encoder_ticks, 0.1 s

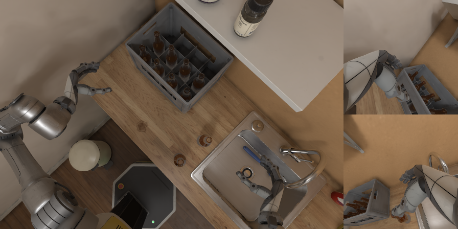R joints 58 65 -33 115 -111 61 -74, 610 -105 424, 16 83 -53, 92 -32 -22, 87, tips 10 -1 134, 25 102 136, 6 103 135, -11 103 131. L joints -11 71 51 136 -125 93 -63, 456 480 436, 79 -25 -55, -23 -97 10, 86, tips 10 0 134, 25 -102 136, 6 -103 135, -11 -103 131. Torso joints 886. Camera 472 137 1139, 10 11 -99, 71 -70 -1
2709,2786,1673,3353,789,2743,1209,87,10,-1,134,25,102,136,6,103,135,-11,103,131,1922,2861,2628,3594,630,3102,1332,86,10,0,134,25,-102,136,6,-103,135,-11,-103,131,886

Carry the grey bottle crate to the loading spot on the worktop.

2710,2672,1660,3171,1060,2770,971,70,12,9,134,25,93,136,6,92,135,-11,92,131,1952,2893,2543,3549,587,3080,1349,70,12,-9,134,25,-93,136,6,-92,135,-11,-92,131,887
